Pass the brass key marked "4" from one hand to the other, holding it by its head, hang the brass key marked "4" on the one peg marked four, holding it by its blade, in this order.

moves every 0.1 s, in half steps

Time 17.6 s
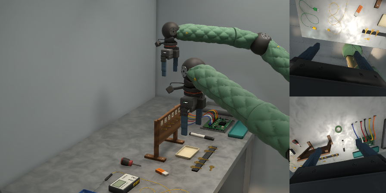C517 R533621737500600500552500585110e657586762 L543634578500600500552500585110e608606473

hold
hold
hold
hold
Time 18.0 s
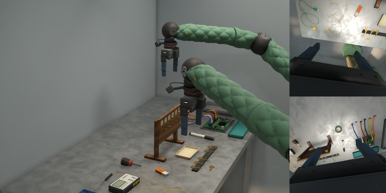C517 R533621737500600500552500585110e657586762 L543634578500600500552500585110e608606473

hold
hold
hold
hold
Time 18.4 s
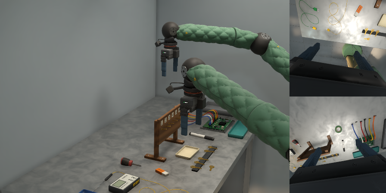C517 R533621737500600500552500585110e657586762 L543634578500600500552500585110e608606473

hold
hold
hold
hold
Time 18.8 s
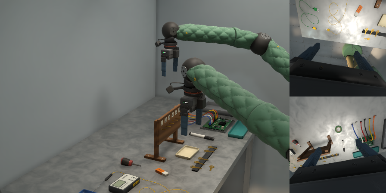C517 R533621737500600500552500585110e657586762 L543634578500600500552500585110e608606473

hold
hold
hold
hold
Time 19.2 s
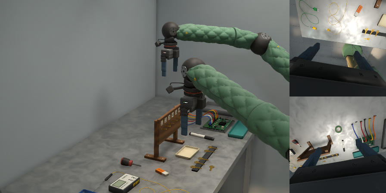C517 R533621737500600500552500585110e657586762 L543634578500600500552500585110e608606473

hold
hold
hold
hold
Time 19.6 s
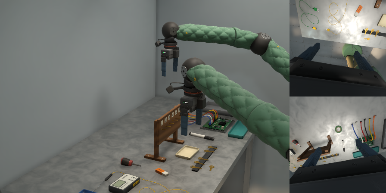C517 R533621737500600500552500585110e657586762 L543634578500600500552500585110e608606473

hold
hold
hold
hold
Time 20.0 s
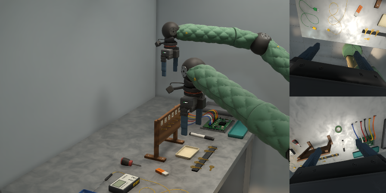C517 R533621737500600500552500585110e657586762 L543634578500600500552500585110e608606473

hold
hold
hold
hold
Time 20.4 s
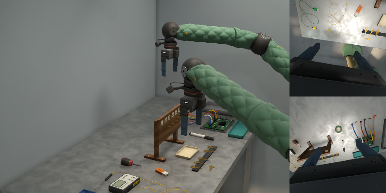C517 R533621737500600500552500585110e657586762 L543634578500600500552500585110e608606473

hold
hold
hold
hold
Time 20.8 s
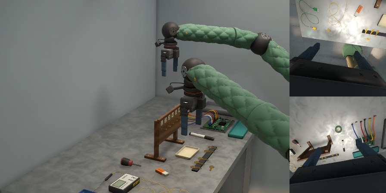C517 R533621737500600500552500585110e657586762 L543634578500600500552500585110e608606473

hold
hold
hold
hold
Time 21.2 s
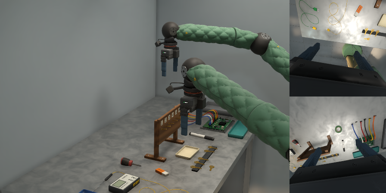C517 R533621737500600500552500585110e657586762 L543634578500600500552500585110e608606473

hold
hold
hold
hold
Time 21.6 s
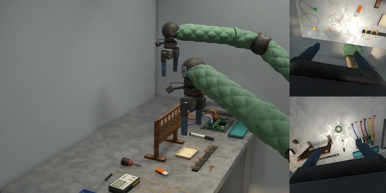C517 R533621737500600500552500585110e657586762 L543634578500600500552500585110e608606473

hold
hold
hold
hold
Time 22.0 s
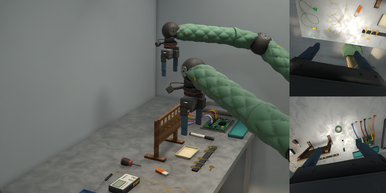C517 R533621737500600500552500585110e657586762 L543634578500600500552500585110e608606473

hold
hold
hold
hold
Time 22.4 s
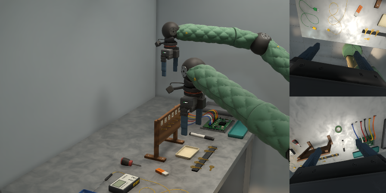C517 R533621737500600500552500585110e657586762 L543634578500600500552500585110e608606473

hold
hold
hold
hold
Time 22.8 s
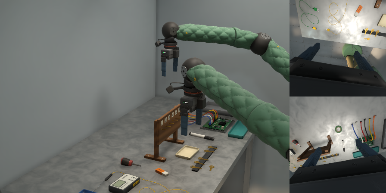C517 R533621737500600500552500585110e657586762 L543634578500600500552500585110e608606473

hold
hold
hold
hold
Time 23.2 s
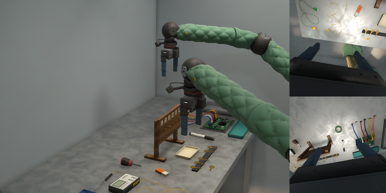C517 R533621737500600500552500585110e657586762 L543634578500600500552500585110e608606473

hold
hold
hold
hold
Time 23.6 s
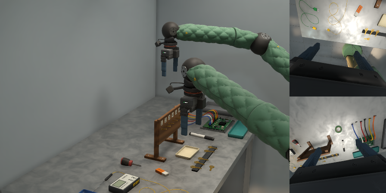C517 R533621737500600500552500585110e657586762 L543634578500600500552500585110e608606473

hold
hold
hold
hold
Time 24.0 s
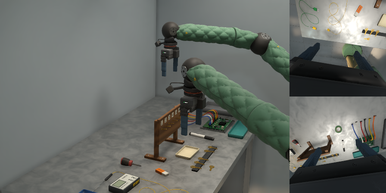C517 R533621737500600500552500585110e657586762 L543634578500600500552500585110e608606473

hold
L509502508500506500460
L514510522500514500460
L522520539500524500460
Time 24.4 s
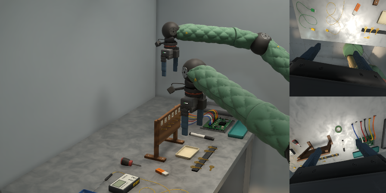C517 R533621737500600500552500585110e657586762 L545636581500600500558500582093e607606474

L531530554500534500460
L538544569500544500460
L544554580500552500468
L545560584501554502500
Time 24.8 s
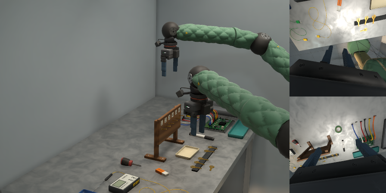C517 R533621737500600500552500585110e657586762 L552646596500600499581500558032e603601480

L547564585503556500500
L546570583502554499500
L545572579500552500500
L544576577501550502500
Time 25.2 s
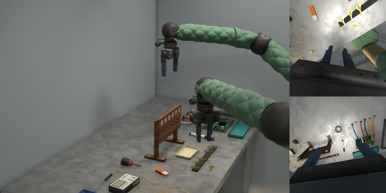C517 R533621737500600500552500585110e657585762 L561661613500600499597500523032e595593491

L543578575503550500500
L542582574502548499500e437486576
L538580569502544499500
L536578563502542499500
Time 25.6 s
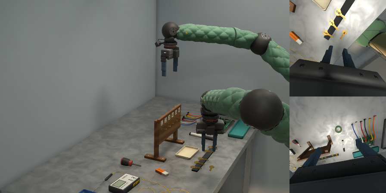C517 R533621737500600500552500585110e657585762 L569679628500600499599500489032e584589506

L533568556503536500500
L529556544501530502500
L521540534501522502500
L514524522503514500500
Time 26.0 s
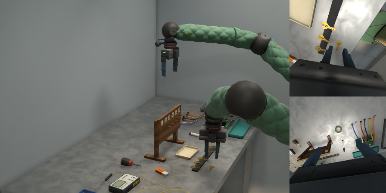C517 R533621737500600500552500585110e657585762 L574690637500600500595500469032e577586519

L510514513502508499500
L506506505500504500500
hold
hold
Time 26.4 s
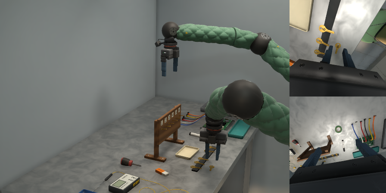C517 R533621737500600500552500585110e657585762 L575692638500600500594500467032e575587522

L501496502
hold
L503496500
L504494499
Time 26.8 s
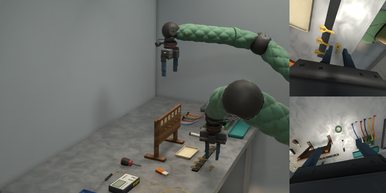C517 R533621737500600500552500585110e657585762 L575692638500600500594500467032e575587522

L506492501
hold
hold
hold
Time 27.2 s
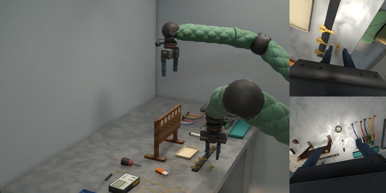C517 R533621737500600500552500585110e657585762 L575691638500600500594500467032e575586522

hold
hold
hold
hold
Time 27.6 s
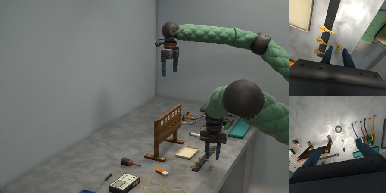C517 R533621737500600500552500585110e657585762 L575691638500600500594500467032e575586522

hold
hold
hold
hold
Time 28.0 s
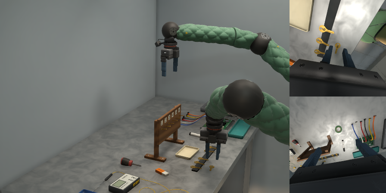C517 R533621737500600500552500585110e657585762 L575691638500600500594500467032e575586522

hold
hold
hold
hold
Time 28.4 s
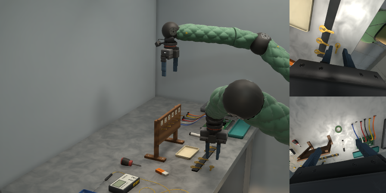C517 R533621737500600500552500585110e657585762 L575691638500600500594500467032e575586522

hold
hold
L503504500
L502514499
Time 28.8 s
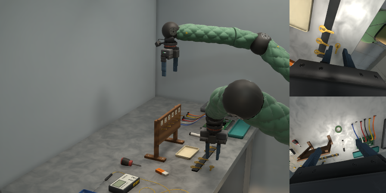C517 R533621737500600500552500585110e657585762 L575692638500600500594500467032e575586522

L503526498
L503536498
L503534498
L502526499
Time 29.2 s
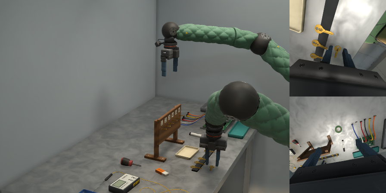C517 R533621737500600500552500585110e657585762 L575700637500600500594500467032e573588524

L503514500
L503508500
hold
hold
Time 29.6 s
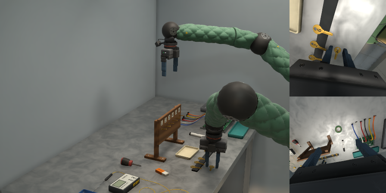C517 R533621737500600500552500585110e657585762 L575701637500600500594500467032e572589525

L502498499500500500495
hold
L503498500500500500495
hold
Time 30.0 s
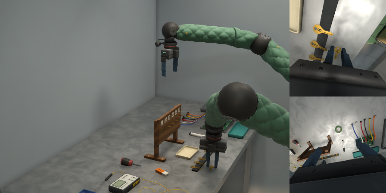C517 R533621737500600500552500585110e657585762 L575701637500600500594500467023e572589524

L503500500500500500495
hold
L503498500500500500495
hold
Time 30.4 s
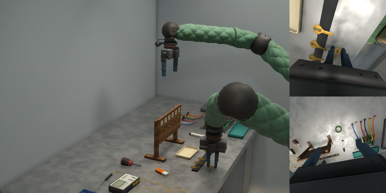C517 R533621737500600500552500585110e657585762 L575701637500600500594500467021e572589525

L503492500
L503482500
L501464502e502500496
L501446502e508496491
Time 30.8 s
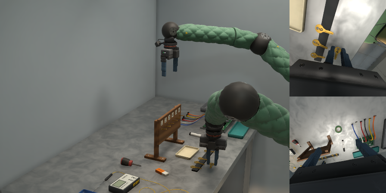C517 R533621737500600500552500585110e657585762 L575697637500600500594500467021e573588523

L503444500e511492491
L504456499e506494498
L503472500e500498503
Le496502508
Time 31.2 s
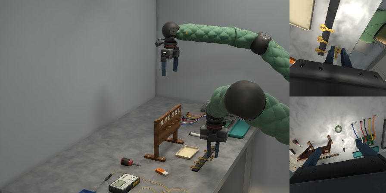C517 R533621737500600500552500585110e657585762 L575689637500600500594500467021e576586520

hold
hold
hold
hold
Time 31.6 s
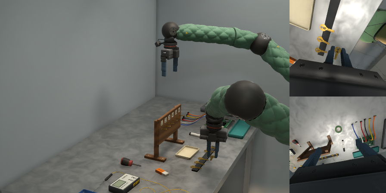C517 R533621737500600500552500585110e657585762 L575689637500600500594500467021e576586520

hold
L503496500
hold
hold
